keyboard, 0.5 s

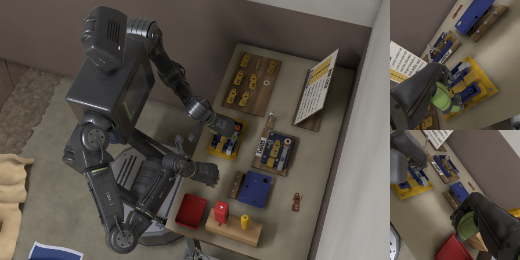R -74 1665 682, -1 100 0, 100 1 8, 0, tips 21 44 80, 18 47 124, 6 44 74, -10 40 66, -22 39 60. L -12 1725 883, 0 98 20, -93 -7 35, 21, tips 17 -21 106, 17 -71 108, 6 -43 74, -10 -40 66, -21 -39 60. Base. Camera 1755, -6 88 47, 100 7 0

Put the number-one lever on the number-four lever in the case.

L> d25 r17 w93 k3 x1 thumb 0 -1 0
